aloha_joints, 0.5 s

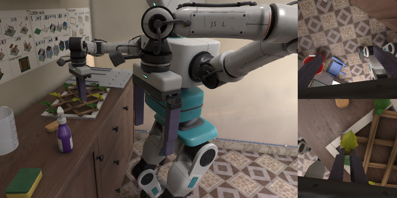R joints 75 55 -66 117 -92 105 48, 399 -243 96, 0 -1 -100, 22 -98 1, 13. L joints -11 124 26 112 125 -88 33, 364 346 237, 0 0 -100, 0 -100 0, 128. Torso joints 338. Base. Camera 596 707 529, -47 -78 -42, -86 50 4
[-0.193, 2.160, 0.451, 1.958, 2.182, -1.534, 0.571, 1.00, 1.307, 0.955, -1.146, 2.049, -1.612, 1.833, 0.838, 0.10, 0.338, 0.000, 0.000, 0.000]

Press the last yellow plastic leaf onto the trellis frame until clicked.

[-0.193, 2.160, 0.452, 1.957, 2.183, -1.535, 0.570, 1.00, 1.350, 0.898, -1.205, 2.000, -1.622, 1.803, 0.837, 0.00, 0.338, 0.000, 0.000, 0.000]
